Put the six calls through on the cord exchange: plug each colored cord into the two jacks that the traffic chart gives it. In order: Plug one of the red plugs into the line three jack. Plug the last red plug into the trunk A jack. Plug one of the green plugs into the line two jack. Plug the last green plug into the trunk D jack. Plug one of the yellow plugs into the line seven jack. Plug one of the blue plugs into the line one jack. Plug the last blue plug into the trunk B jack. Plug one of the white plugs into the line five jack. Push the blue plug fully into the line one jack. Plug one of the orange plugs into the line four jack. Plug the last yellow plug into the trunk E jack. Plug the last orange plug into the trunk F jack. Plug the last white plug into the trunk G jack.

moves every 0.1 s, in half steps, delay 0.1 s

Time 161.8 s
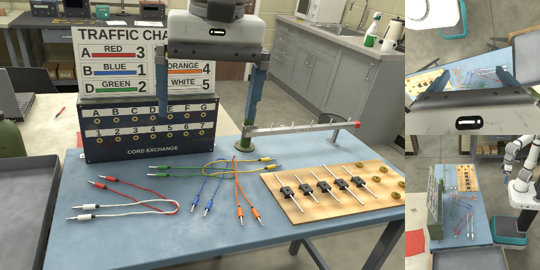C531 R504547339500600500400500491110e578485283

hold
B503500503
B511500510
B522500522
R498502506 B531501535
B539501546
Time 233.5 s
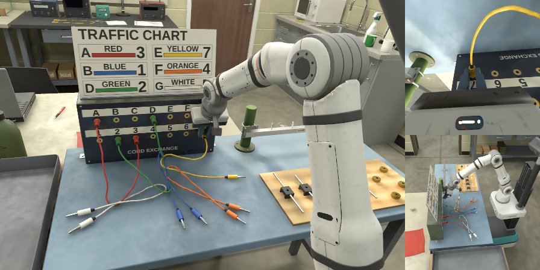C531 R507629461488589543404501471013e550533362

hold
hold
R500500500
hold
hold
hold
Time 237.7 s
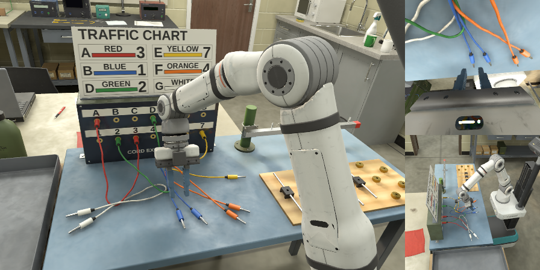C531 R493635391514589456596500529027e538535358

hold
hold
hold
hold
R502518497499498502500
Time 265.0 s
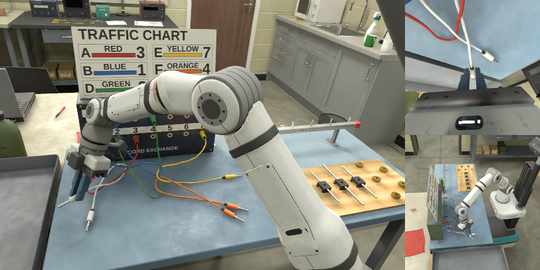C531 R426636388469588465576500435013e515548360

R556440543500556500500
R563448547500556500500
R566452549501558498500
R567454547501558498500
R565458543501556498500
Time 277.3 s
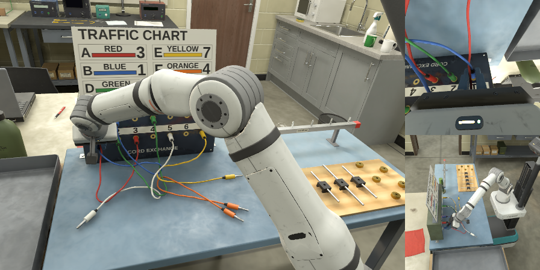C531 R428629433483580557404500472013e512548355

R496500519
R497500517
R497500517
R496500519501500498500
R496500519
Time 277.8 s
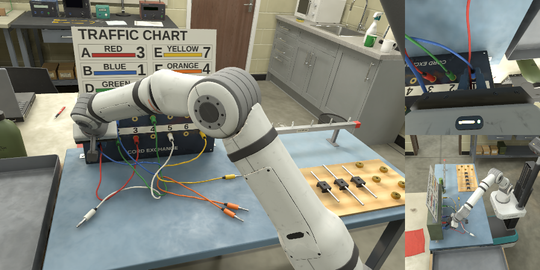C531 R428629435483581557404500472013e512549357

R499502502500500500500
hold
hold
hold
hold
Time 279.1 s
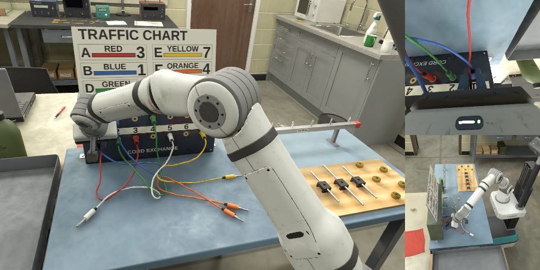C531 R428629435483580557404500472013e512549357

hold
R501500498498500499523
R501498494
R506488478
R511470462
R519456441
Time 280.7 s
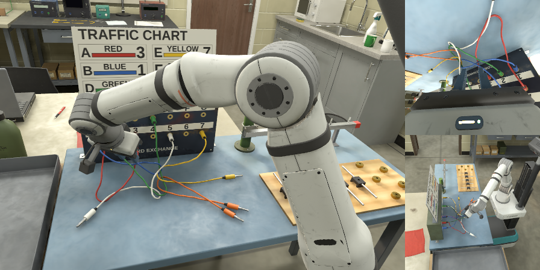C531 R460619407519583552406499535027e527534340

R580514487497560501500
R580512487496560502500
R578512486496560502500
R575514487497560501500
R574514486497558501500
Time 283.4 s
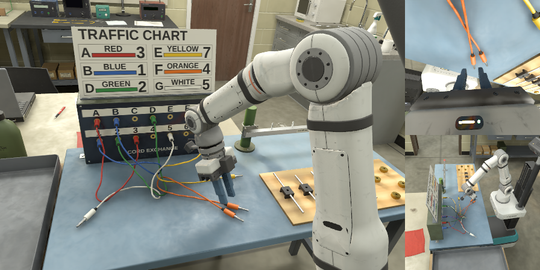C531 R526638394537589472561500579023e548529351

R504512498
R504512498
R504510498
R504508498500498500500
R504510498
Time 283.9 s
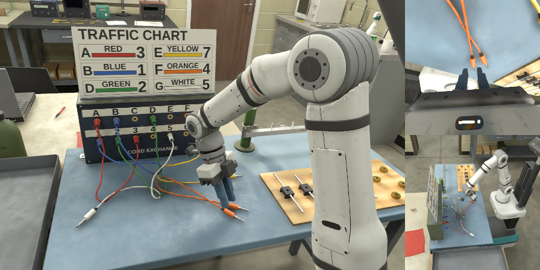C531 R527641393537589472560500580021e548529352

R503510499
R504510498
R504510498500498500500
R504510498
R503510499
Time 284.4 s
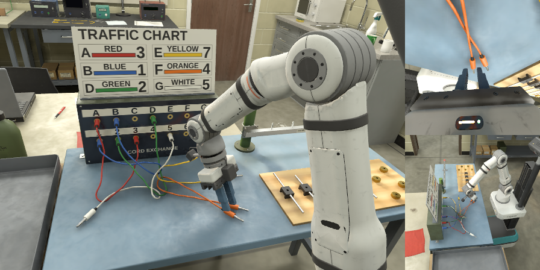C531 R528643393537589473559500581021e547530352

R500510500
R500510500
R500510500
R500510500
R500512500
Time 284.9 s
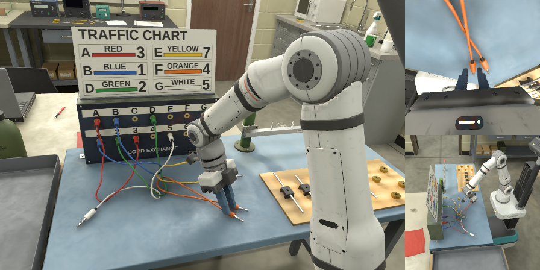C531 R528646393537589473559500581021e546531354

R500510500
R500510500
R501508498
R501506498
hold
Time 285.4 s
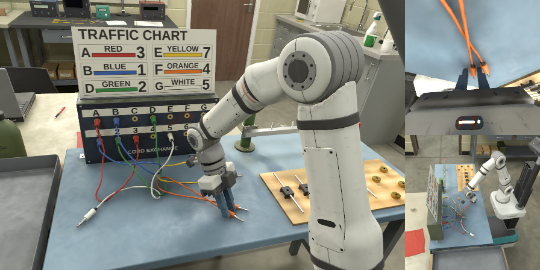C531 R528649393537589473559500581021e545531355

hold
hold
R500500500500500500479
hold
hold
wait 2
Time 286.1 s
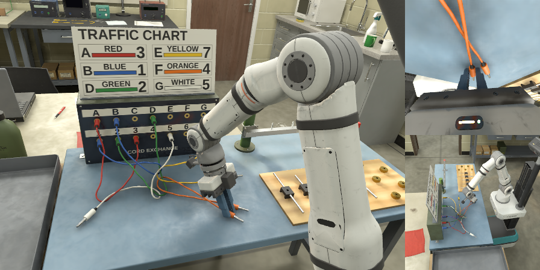C531 R528650392537589473559500581014e545532355

hold
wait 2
R498480503500490500500
R495460509500476500500
R490448513500464500500
R485448517500456500500
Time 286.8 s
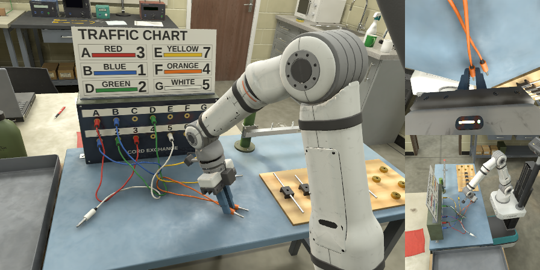C531 R528645393539589476552500586013e546530353

R479450520500448500500
R473456521500442500500
R468460523500442500500
R466466522500442500500
R465470523500442500500
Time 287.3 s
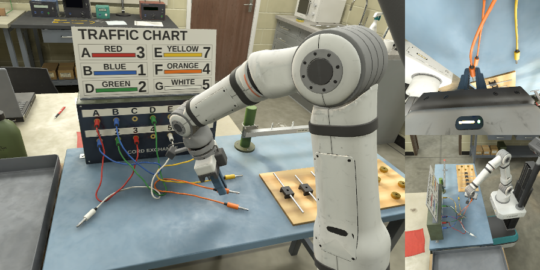C531 R522633399546589497506500600013e547528345

R463472522500440500500
R461474523500440500500
R461476523500442500500
R460478525500442500500
R459480527500442500500
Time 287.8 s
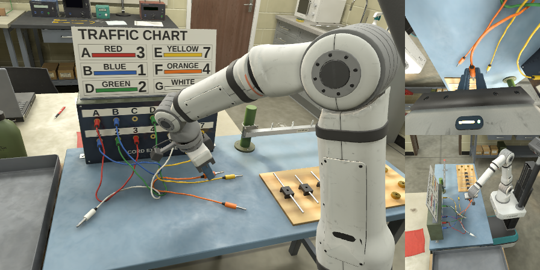C531 R512625405541589522452500588013e548526340

R458482528500442500500
R457484530499442502500
R456486532499440502500
R455490533500440500500
R454494538502442501500
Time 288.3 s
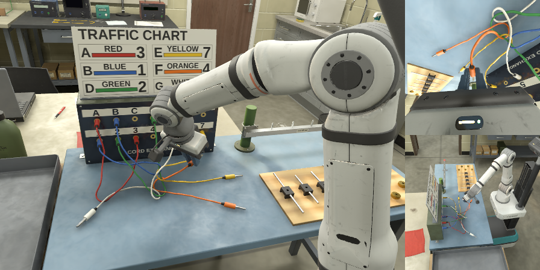C531 R500621413523589539413501550013e550525337

R452498541502442501500
R450500545500440500500
R449502547500442500500
R449508554499448502500
R451516559499454502500
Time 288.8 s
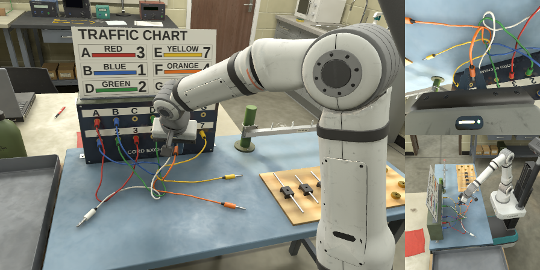C531 R487620424499589546400501497013e548526341

R455524557500468500500
R455526548502484501500
R459524534502494501500
R465520523
R473514514
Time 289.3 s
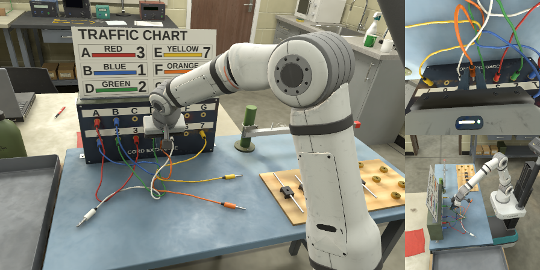C531 R474626437488589544404500472013e540532352

R483510509
R491504504
hold
hold
R500502500
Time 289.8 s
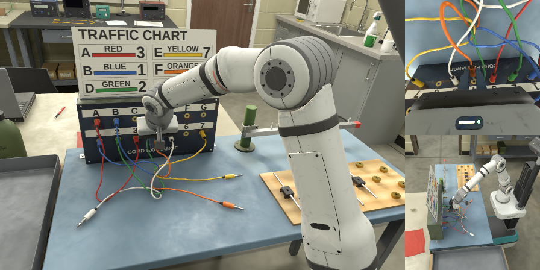C531 R470628440487589544404500472013e536534355

R499502502
R497502505
R496502507
R497502510
R496500511
R496500511
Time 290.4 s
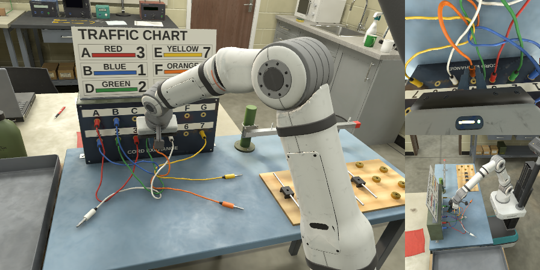C531 R470629441487589544404500472013e535535356

R496502511
R498500511
R497500512
R496500511502500501500
R496500511506500501500
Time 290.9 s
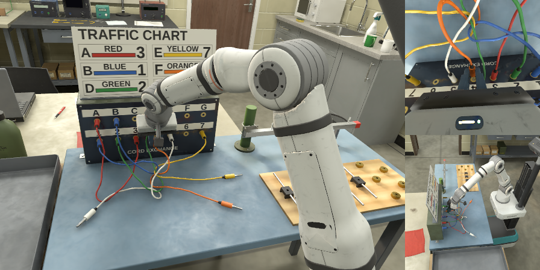C531 R469628444487589544404500472013e534536358

R496500511511500502500
R496500511516500505500
R495500516518500506500
R494498515518500506500
R495496513516500505500
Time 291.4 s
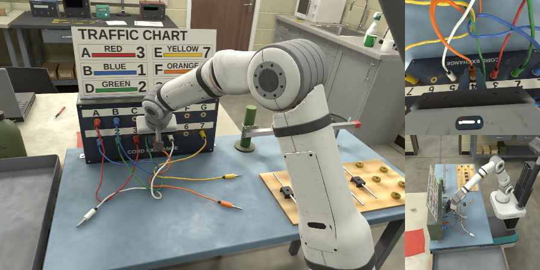C531 R468629446485584552404500472013e534536357

R493496516511500504500
R492496521508500502500
R499502502500500500500
hold
hold
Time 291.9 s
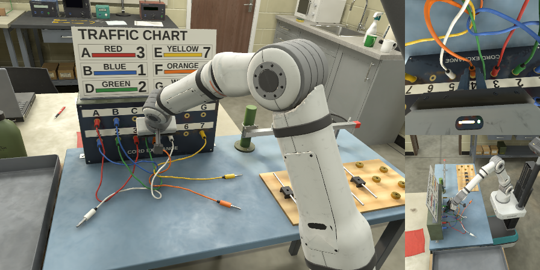C531 R468629448484581557404500473013e534536357

hold
hold
hold
R502504492
R503504490
hold
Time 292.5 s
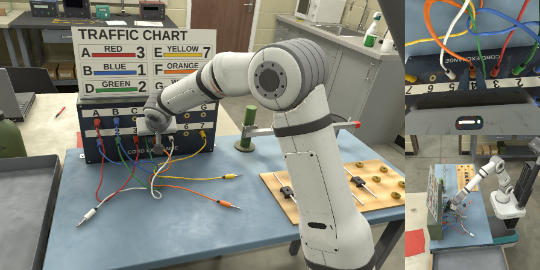C531 R468629448483580557404500472013e535536357

R503502490497500498500
hold
hold
hold
R500504496
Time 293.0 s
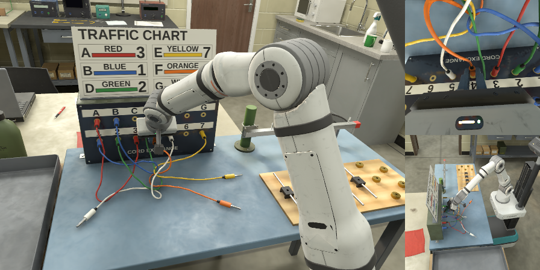C531 R468629447483580557404500472013e535535356

R501504498
R499504502
R499504506
R497504510
R496504514
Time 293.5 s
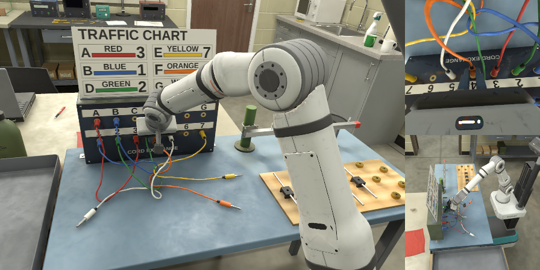C531 R468629447484581557404500472013e534536357

R494504518
R494504518
R494504518498500499500
R496504519
R496506519
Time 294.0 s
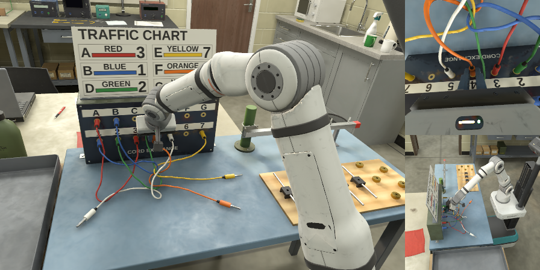C531 R467628449484582556404500472013e534537358

R495506520
R494506522498502499500
R499504506500500500500
hold
hold
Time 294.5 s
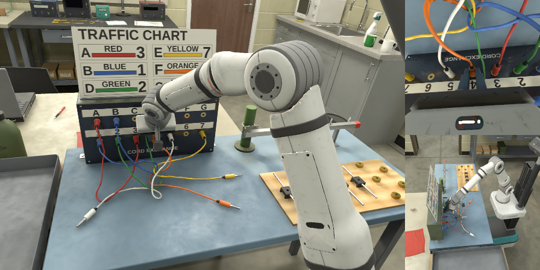C531 R467629450484582556404500472013e533537359

hold
hold
R498502503
R499502502
R499502497
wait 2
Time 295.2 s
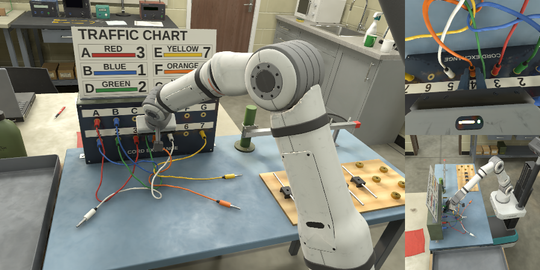C531 R467629450484581556404500472013e534537358

R499502497497500501515
R501500494497500501514
R505488480
R509474466
R515460444
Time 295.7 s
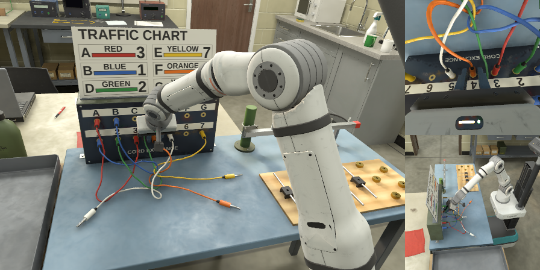C531 R468628448483582555404500472027e535536357

R524452424
R535452409498508499500
R548458412498518499500
R560468445496534500500
R571478482494550499500
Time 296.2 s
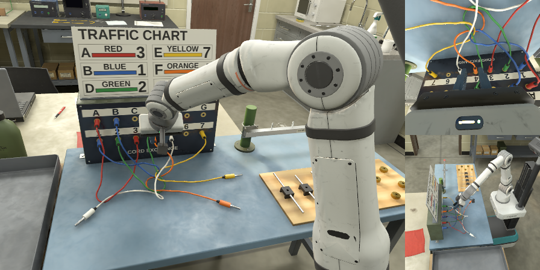C531 R475616428487582556402500478027e546527341

R574494504491558499500
R571506510491558499500
R571514510493558500500
R570522511495558501500
R571528510495558501500
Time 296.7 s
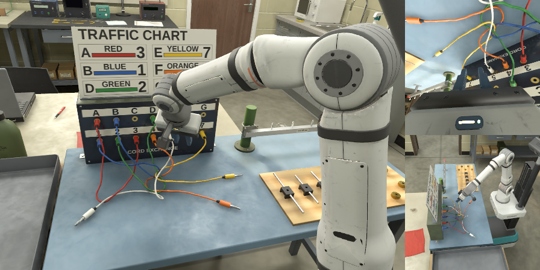C531 R495615427513586550404499527027e549526340

R569530509495558501500
R568532508493558503500
R566534507495556504500
R561536506495552504500
R555536505495548504500
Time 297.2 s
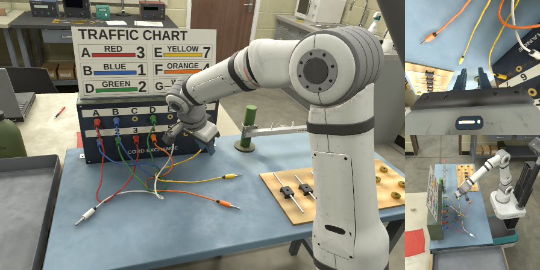C531 R513624429533589532431499573027e547528348

R546534504498542503500
R540534503498536503500
R531534502499528502500
R524534503499522502500
R513526501499514502500
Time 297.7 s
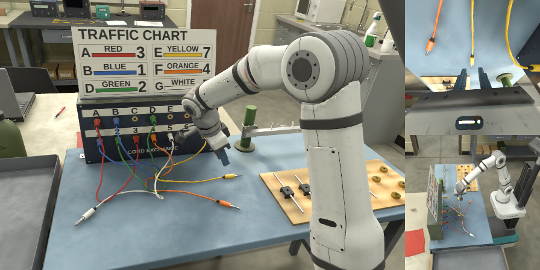C531 R525633431539591516463500593027e546531356

R509518501500508500500
R504510500500504500500
hold
hold
hold
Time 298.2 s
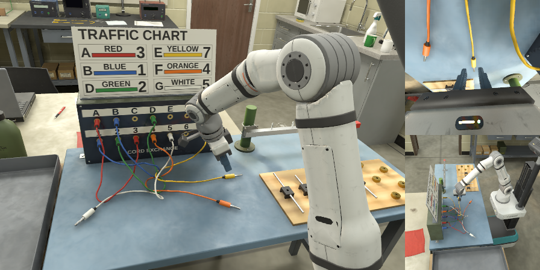C531 R527638431540591512470500595027e546533359

R505516503501502498500
R512532507503504495500
R514540511501504494500
R512538507500502496500
R507532504
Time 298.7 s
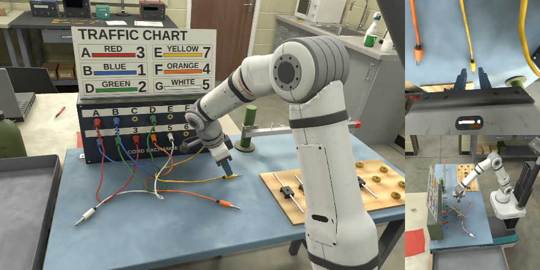C531 R529644433543589512472500596027e544535362

R502526501501500498500
R500516500
R500510500
hold
hold
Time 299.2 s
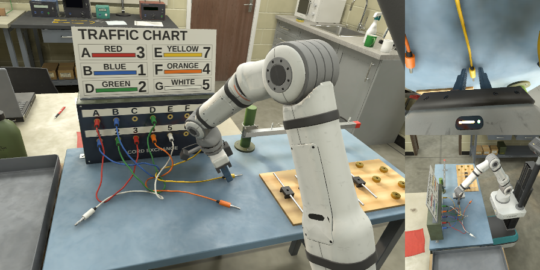C531 R530650433544589513472500596027e542537366

R500498500502500501473
hold
R500500500
hold
hold
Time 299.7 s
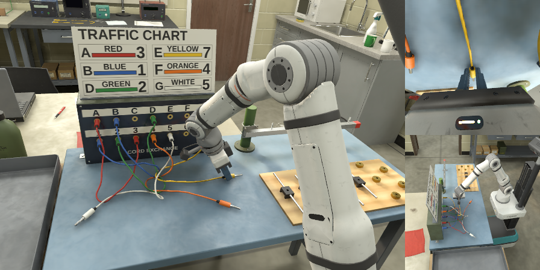C531 R530649433544589513472499596013e542537365

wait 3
R500480500498490499500
R499456502498478499500
R492434502500464500500
R481426505500454500500
R462426505498448499500
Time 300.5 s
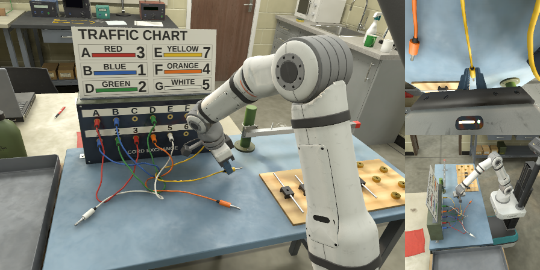C531 R529641433541589519458500591013e545533360

R448434506498444499500
R437442504500442500500
R432446504499440502500
R430448505499440502500
R428450504500442500500
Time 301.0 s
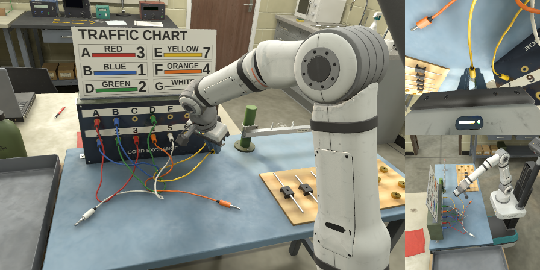C531 R515624434527589537418501557013e549528348

R426450503500442500500
R429450502499442502500
R433454502499444502500
R438458503500448500500
R444472508500454500500
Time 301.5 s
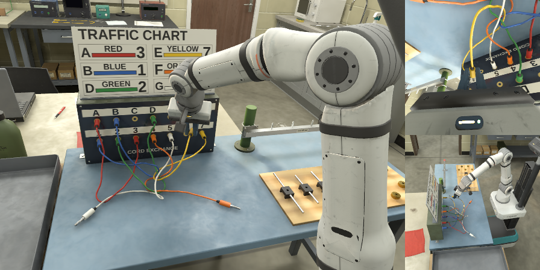C531 R496611435504589545400501507013e551526343

R453486516500462500500
R467506525499472502500
R478520529499482502500
R487522525500490500500
R493516516502494501500
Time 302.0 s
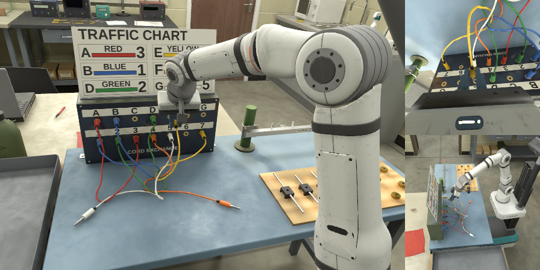C531 R485609440489589543403500475013e548528347

R499506506
R501500503500500500500
hold
R500500500
hold
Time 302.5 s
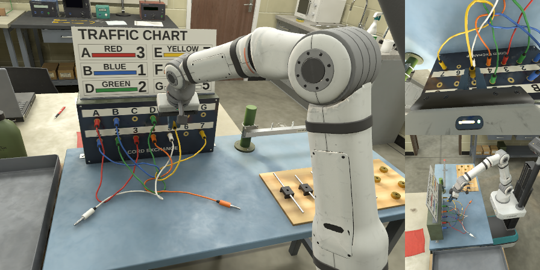C531 R484611442488589543404501473013e547529349

R500500504
R498500508499498502500
R497500510
R498498511
R497500510
